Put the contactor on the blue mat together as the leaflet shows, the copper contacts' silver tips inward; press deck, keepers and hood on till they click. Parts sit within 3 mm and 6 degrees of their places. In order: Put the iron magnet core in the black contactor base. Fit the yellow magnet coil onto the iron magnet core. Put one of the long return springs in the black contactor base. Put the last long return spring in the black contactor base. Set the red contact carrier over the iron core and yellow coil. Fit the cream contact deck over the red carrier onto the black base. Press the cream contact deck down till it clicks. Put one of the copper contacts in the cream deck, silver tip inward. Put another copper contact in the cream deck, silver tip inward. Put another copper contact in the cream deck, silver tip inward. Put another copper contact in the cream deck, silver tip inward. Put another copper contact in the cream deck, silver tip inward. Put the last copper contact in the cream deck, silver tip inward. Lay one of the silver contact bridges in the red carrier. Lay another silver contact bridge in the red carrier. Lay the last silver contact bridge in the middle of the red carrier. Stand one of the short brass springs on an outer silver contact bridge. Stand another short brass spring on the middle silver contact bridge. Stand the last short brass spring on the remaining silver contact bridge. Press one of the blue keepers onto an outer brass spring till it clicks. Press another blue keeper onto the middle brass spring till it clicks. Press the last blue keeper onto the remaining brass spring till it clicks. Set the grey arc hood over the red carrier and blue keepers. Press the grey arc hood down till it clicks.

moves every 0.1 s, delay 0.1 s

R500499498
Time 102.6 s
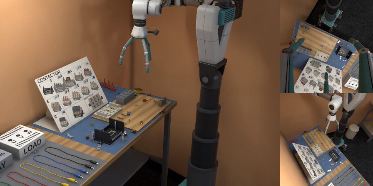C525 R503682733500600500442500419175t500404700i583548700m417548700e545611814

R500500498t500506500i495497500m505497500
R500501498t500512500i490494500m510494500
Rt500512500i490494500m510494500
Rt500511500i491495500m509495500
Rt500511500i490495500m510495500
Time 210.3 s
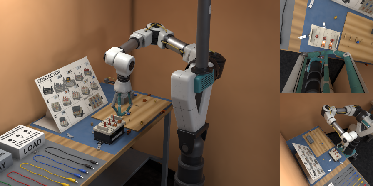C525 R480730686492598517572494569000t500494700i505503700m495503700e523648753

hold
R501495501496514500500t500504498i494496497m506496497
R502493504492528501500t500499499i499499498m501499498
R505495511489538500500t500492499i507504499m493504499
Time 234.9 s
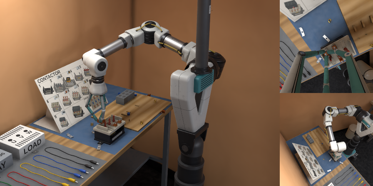C525 R454739688500600500600500499010t500488699i508505700m489506699e517644747

hold
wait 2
R500500499500499500500
R501501499500498500500
R501503499
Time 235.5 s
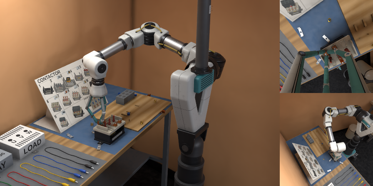C525 R454741688500600500600500499010t500488699i508505700m489506700e517645747

R501504499
R500505498501499500500
R500505498
hold
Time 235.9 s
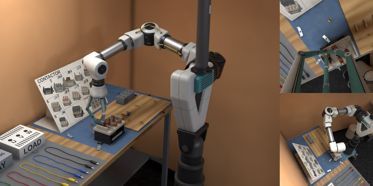C525 R455742688500600500600500501010t500488699i508505700m489506700e516646747

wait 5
R501500499
hold
hold
Rt500502499i499499499m503498498
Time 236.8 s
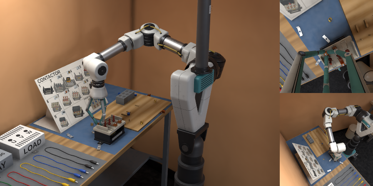C525 R455743688500600500600500501010t500488699i508505700m489506699e516647747

Rt500501500i500501500m500501500
Rt500499500i501501500m499501500
Rt500498500i501501500m498501500
Rt500498500i502501500m498501500
Rt500498500i503501500m497502501
Ri502501500
Rm496503501
R500493499t500499500i502501500m495504501
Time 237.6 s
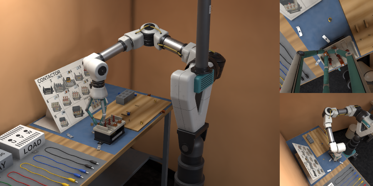C525 R455744688500600500600500501015t500484699i511506700m488506699e516647747

R500481499m494504501
R502470502m495504501
R506465509i503502500m501500500
R513472522t500499500m502499500
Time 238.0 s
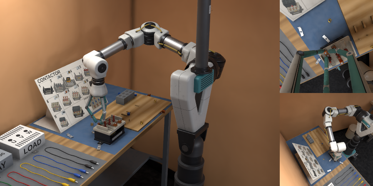C525 R455739688500600500600500501022t500484699i513507700m482510700e517644747

R521484537
R529497551m501499500
R535506562e552503540
R538510568e559506541
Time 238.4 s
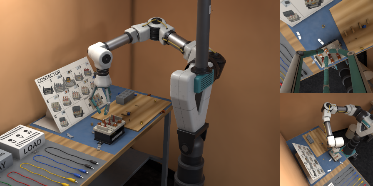C525 R460732699500600500600500501023t500483699i516509700m484509700e527641755

R539512570e562508538
R539512570e563511534
R539513570e563511529
R539512569
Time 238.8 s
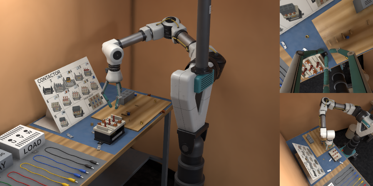C525 R475737726500600500600500501023t500483699i516509700m485509700e552644771

R539512569
R539512570
R539512570
R540512570e555513508
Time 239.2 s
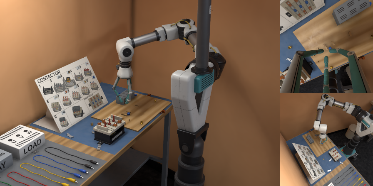C525 R488741750500600500600500501023t500483699i516509700m485509700e573649777

R540512570e551511505
R540512570501499500500e546511502
R539512570e541512501
R539512570
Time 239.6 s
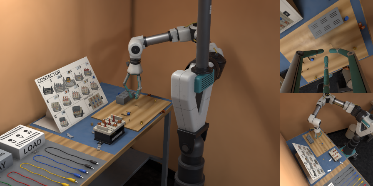C525 R501746775500600500600500502023t500483699i516509700m485509700e589653779

R539512570
R537511566
R534511560
R527512547
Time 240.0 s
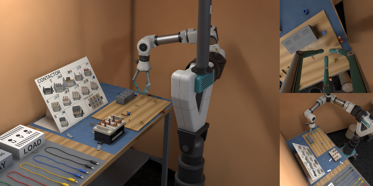C525 R512750796500600500600500502023t500483699i516509700m485509700e597656778

R519514532
R511513518
R505508507
hold
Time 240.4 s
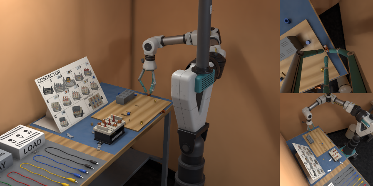C525 R520755810500600500600500502023t500483699i516509700m485509700e600659778

hold
R500499498500500500500
hold
hold
R500505497500501500500
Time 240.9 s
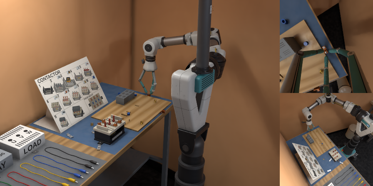C525 R520756811500600500600500502023t500483699i516509700m485509700e600660778

R500510497500502500500e495502501
R500512497500502500500
R500507498
R500503498
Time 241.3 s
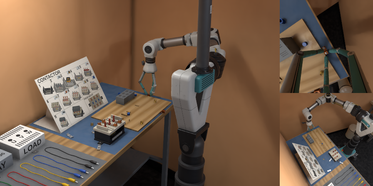C525 R520759810500600500600500500023t500483699i516509700m485509700e599660778

hold
Rt500503500i497498500m502499500
Rt500505500i495497500m504498500
hold
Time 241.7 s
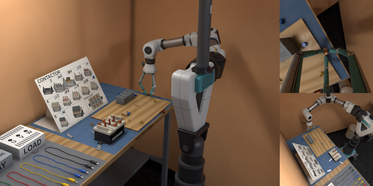C525 R520760810500600500600500500021t500483699i515509700m485509699e599660778

Rt500505500i495497500m504497500
Rt500505500i495497500m504498500
Rt500501500i498499499m500499500
Rt500504498i494496497m506496497
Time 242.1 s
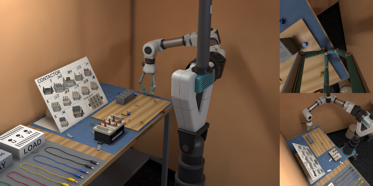C525 R520760810500600500600500500012t500488700i510506701m488507700e599660778

Rt500506497i492495496m509494496
hold
hold
R500491496m507496498
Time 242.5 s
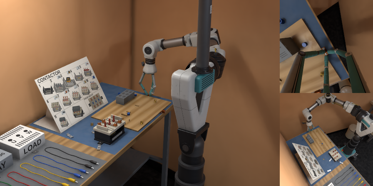C525 R520760810500600500600500500010t500489699i509505699m489506699e599660778

R498482492t500504499i496498499m505497499
R492476478
R485476461
R479479444i495497498m506496498
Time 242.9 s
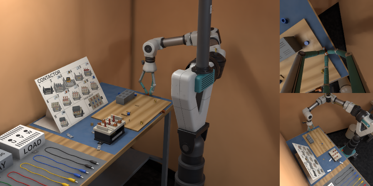C525 R519756808500600500600500500011t500489699i509505699m489507699e600659778

R474480434500501500500e490490501
R472481428e482488502
R472481426
R472482425
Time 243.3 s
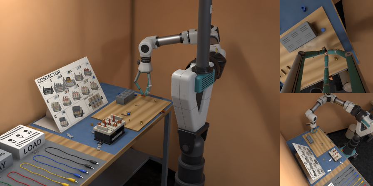C525 R511749788500600501600500499010t500489699i509505699m489507699e597655778

R472482425
R472482425e463487499
R472482425
R472482425
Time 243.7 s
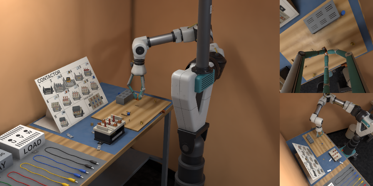C525 R502744763500600501600500499010t500489699i509505699m489507699e587651779

R472482425
R472482426e448486490
R472482425e445483486
R472482425
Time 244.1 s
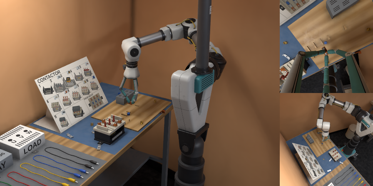C525 R492738738500600501600500499010t500489699i509505699m489507699e569646776

R472482425
R472483426
R472482426i496498499m506495498
R473483427e443487464
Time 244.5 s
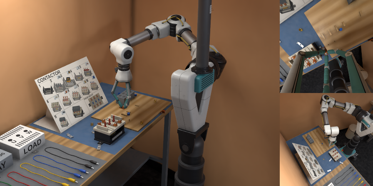C525 R481732710500600501600500499010t500489699i509505699m489507699e543639765

R474484430e448487463
R477490438e456491466
R481499448
R487515462
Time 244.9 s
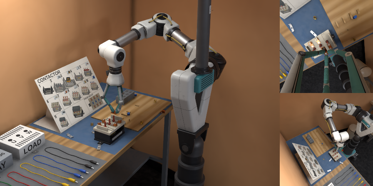C525 R474727689500600501600500499010t500489699i509505700m489507699e529635755

R491528474
R495535486
R498533493
R500522497500501501500
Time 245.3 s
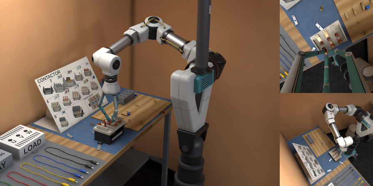C525 R470735679500600500600500499010t500489699i509505700m489507699e520639748

hold
R501502499
hold
hold
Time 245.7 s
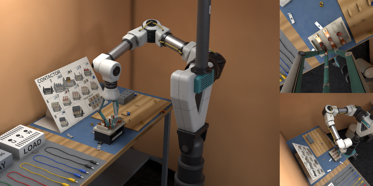C525 R470740678500600500600500498010t500489699i509505700m489507699e519642748

R500501499
R500504498500499500500
R500506498
R500506499
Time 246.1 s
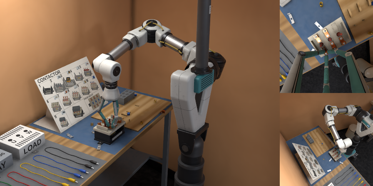C525 R470741678500600500600500498010t500489699i509505700m489507699e519643748

hold
hold
Rm507494497
R500500499
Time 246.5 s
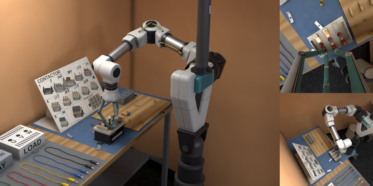C525 R470743678500600500600500499010t500489699i509505699m489507699e518644748

Rt500505499i495497498m508494496
Ri494496497m509493496
R500500499500500499500t500503499i497498499m504497498
Rt500500499i500500501m500500501
Rt500499500i501501501m499500501
Rt500498500i502501500m499501500
Rt500497500i502501499m498501499
Ri502501499
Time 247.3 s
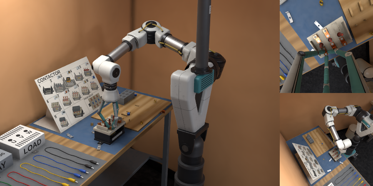C525 R470743679500600500600500499014t500487699i510506700m487508700e518644748

Ri503502500
hold
R500493498t500498500i503502500m499500500
R501482498500502501500i502501500
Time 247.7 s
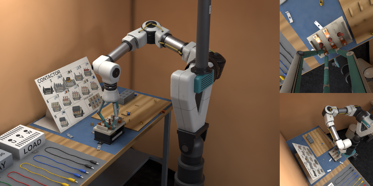C525 R470743679500600500600500499018t500485699i513508699m486509699e518644748

R504473502500507501500t500498501
R510470508501515501500
R519476518501522501500e525478515
R530488530501527502500
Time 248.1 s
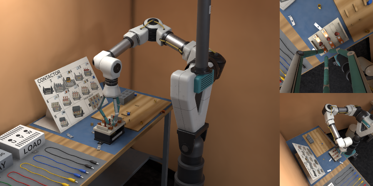C525 R472735680499600500599501489022t500483700i515509699m485509699e523638751

R541500540501528502500
R549508548501528502500
R552512552501528502500
R554514554501528502500
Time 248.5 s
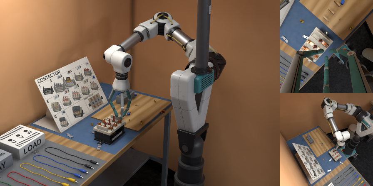C525 R485735695497600502590504457022t500483700i515509699m485509699e541635763

R554515554501528502500e574508534
R554515554500527502500e580510529
R554514553500527502500
R555514553500527502500
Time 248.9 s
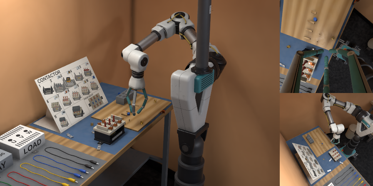C525 R503740714494600503572506431022t500483700i515509699m485509699e567638774

R555514553500528502500
R554514553500528502500
R554514553500528503500
R554514554500527503500
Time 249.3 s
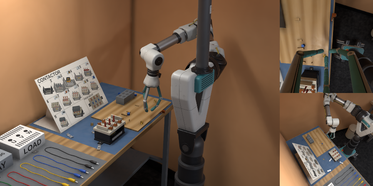C525 R521745733492600504545507411022t500483700i515509699m485509699e601649777

R551514551500527503500
R546514545500527502500
R536516535500528502500
R525518524500528503500
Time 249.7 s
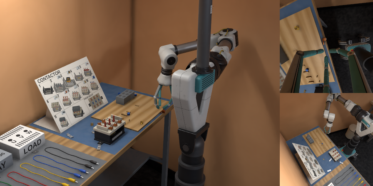C525 R537750751490599506515507401022t500483700i515509699m485509699e630662769

R515516514500523503500
R507510506500514502500
hold
hold
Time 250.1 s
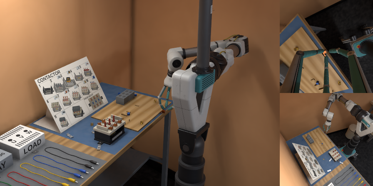C525 R542755756488599508491507401022t500483700i515509699m485509699e636665766

hold
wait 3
R499498498
hold
hold
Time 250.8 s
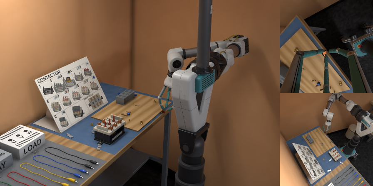C525 R542755756488599508490507401022t500483700i515509699m485509699e636665766

hold
R499504498
R498509498
R498513498
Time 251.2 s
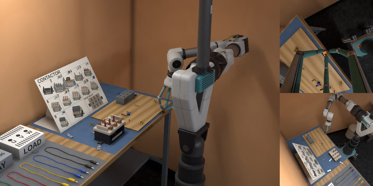C525 R542756756488599508490507401022t500483700i515509699m485509699e636665766

R499512498
R499510498
R500507499
hold
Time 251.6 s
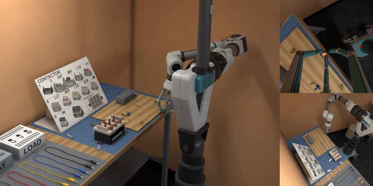C525 R542760756488599508490507401022t500483700i515509699m485509699e634665767

R500501499
hold
Rt500504500i498498500m502499500
Rt500506500i496497500m504498500
Rt500506500
